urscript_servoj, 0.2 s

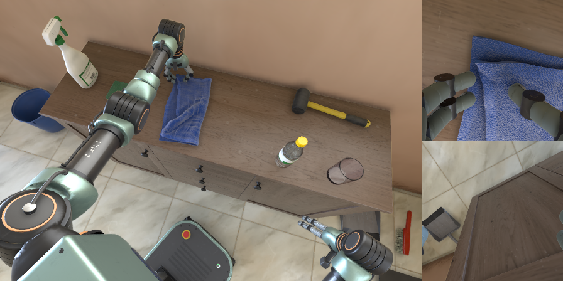R joints 12 8 108 10 -113 -87, 483 -265 -1, 12 3 -99, 0 100 3, 126, tips 0 -75 146, 12 74 147, -12 74 147. L joints 57 27 35 12 -95 106, 616 515 36, -2 3 -100, 62 -78 -4, 32, tips 0 24 144, 12 -25 146, -12 -25 146. Torso joints 658. Camera 258 18 782, 29 26 -92, 66 -75 -1
servoj([0.2007, 0.1395, 1.8925, 0.1822, -1.9638, -1.5101]) # right
rq_move(0) # right
set_thumb([0.000, -0.075, 0.146]) # right
set_index([0.012, 0.074, 0.147]) # right
set_middle([-0.012, 0.074, 0.147]) # right
servoj([0.9908, 0.4692, 0.6128, 0.2168, -1.6549, 1.8554]) # left
rq_move(190) # left
set_thumb([0.000, 0.024, 0.144]) # left
set_index([0.012, -0.025, 0.146]) # left
set_middle([-0.012, -0.025, 0.146]) # left
set_torso([0.658])

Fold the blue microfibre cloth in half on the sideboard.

servoj([0.9966, 0.4612, 0.5682, 0.2088, -1.6157, 1.8507]) # left
rq_move(189) # left
set_thumb([0.000, 0.027, 0.145]) # left
set_index([0.012, -0.027, 0.147]) # left
set_middle([-0.012, -0.027, 0.146]) # left
